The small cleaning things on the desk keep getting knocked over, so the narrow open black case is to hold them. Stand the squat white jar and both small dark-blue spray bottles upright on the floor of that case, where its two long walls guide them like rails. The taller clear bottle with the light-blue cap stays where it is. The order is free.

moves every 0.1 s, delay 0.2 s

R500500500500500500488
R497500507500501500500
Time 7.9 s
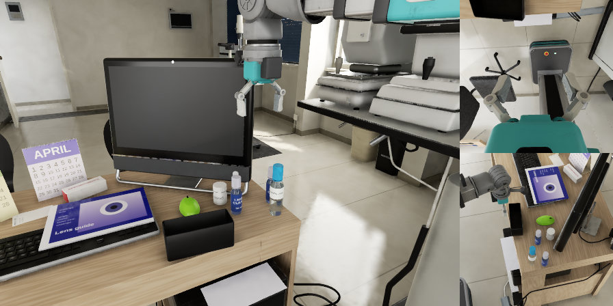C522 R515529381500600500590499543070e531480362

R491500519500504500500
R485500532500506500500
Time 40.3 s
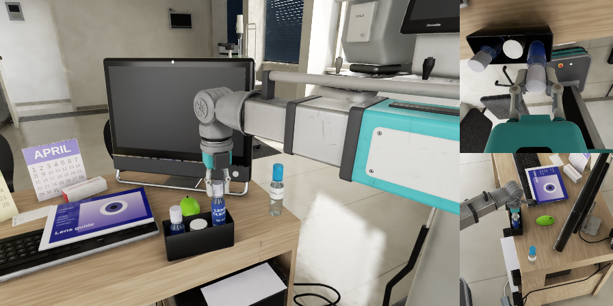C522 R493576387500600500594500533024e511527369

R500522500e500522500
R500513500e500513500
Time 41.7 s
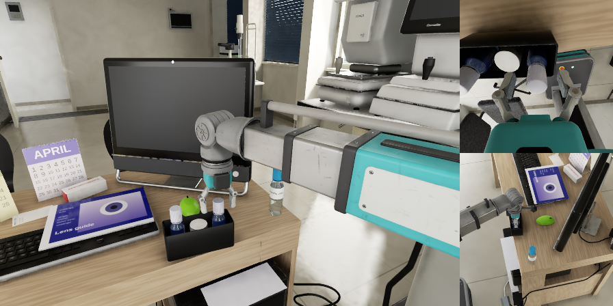C522 R493587387500600500594500533062e511538369

hold
R500499500
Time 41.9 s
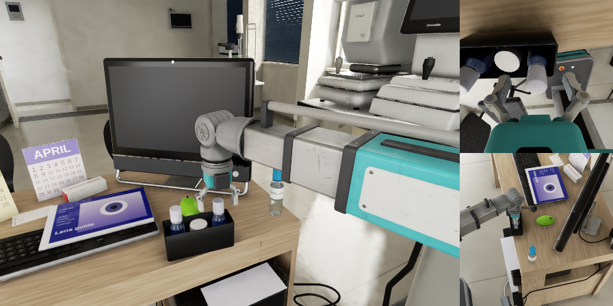C522 R493587387500600500594500533070e511538369

R500495500e500495500
R500487500e500487500
R500479500e500481500
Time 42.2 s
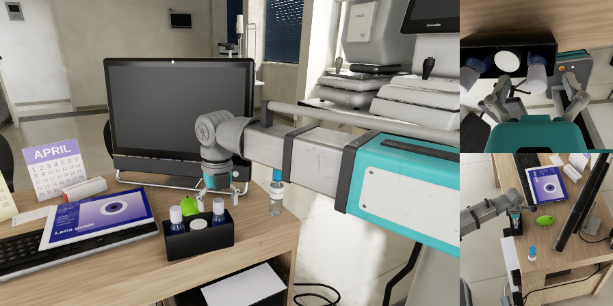C522 R493587387500600500594500533070e511538369

R500473500e501478500
R500471500e501478500
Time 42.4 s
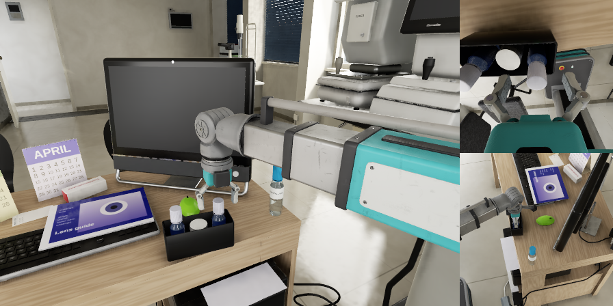C522 R493584387500600500594500533070e511535369

R500472500e501478499
R500471500e501479499
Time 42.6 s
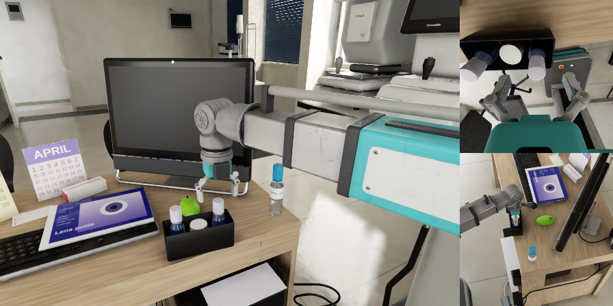C522 R493579387500600500594500533070e510530369

R500471500e501478499
R500472500e501478499
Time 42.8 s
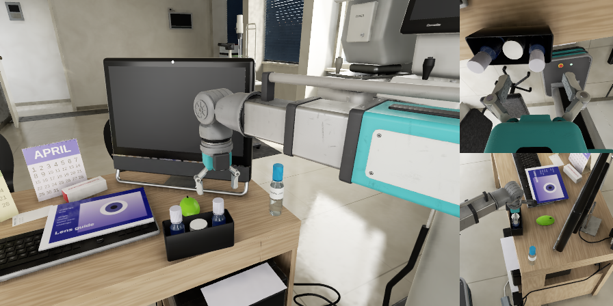C522 R493574387500600500594500533070e510525369

R500475500e501478499
R500480500e501481499
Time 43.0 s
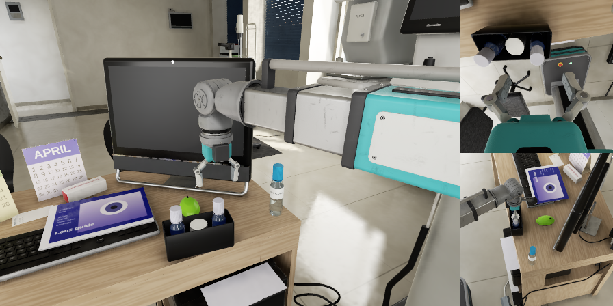C522 R493569387500600500594500533070e510520369

hold
hold
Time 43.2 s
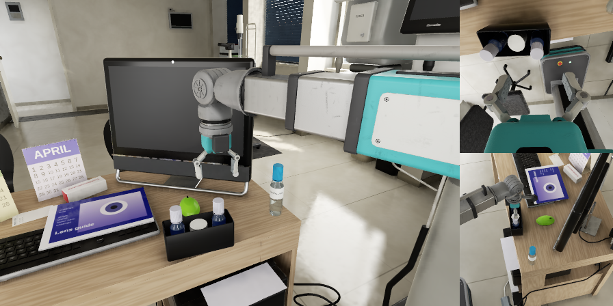C522 R493564387500600500594500533070e510515369

R500501500
hold
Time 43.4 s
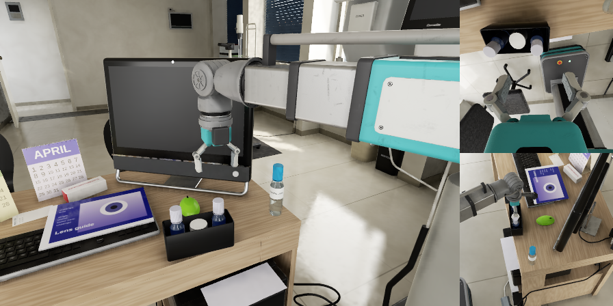C522 R493561387500600500594500533070e510513369

hold
hold
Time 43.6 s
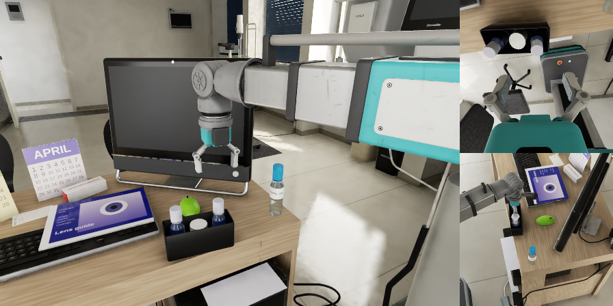C522 R493562387500600500594500533070e510513369

hold
hold
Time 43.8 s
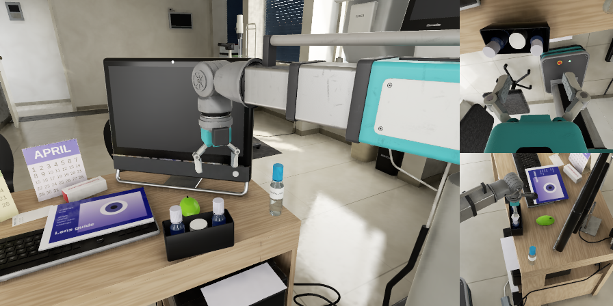C522 R493562387500600500594500533070e510513369

hold
hold
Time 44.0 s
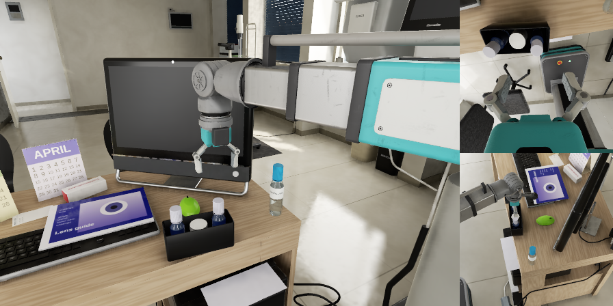C522 R493562387500600500594500533070e510513369

hold
hold
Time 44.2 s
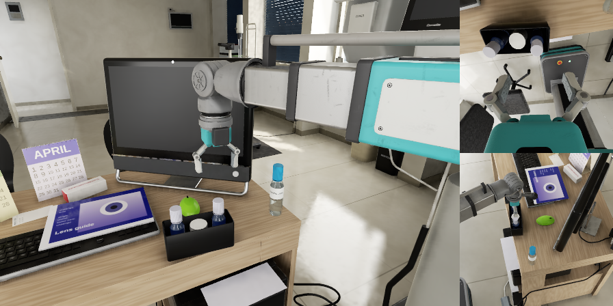C522 R493562387500600500594500533070e510513369

done
